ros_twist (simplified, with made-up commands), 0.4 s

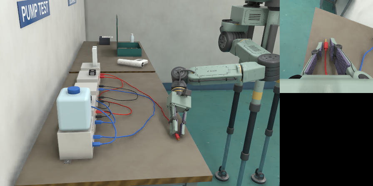R 546 546 26, 7 82 -57, 94 14 31, 20. Base. Camera 668 1424 512, 2 -93 -36, -100 -3 2

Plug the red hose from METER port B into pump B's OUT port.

twist: {linear: {x: 0.000, y: 0.001, z: -0.001}, angular: {x: 0.00, y: 0.00, z: 0.00}}
gripper: {position: 0.000}
cmd_vel: {linear: {x: 0.000, y: 0.000}, angular: {z: 0.000}}
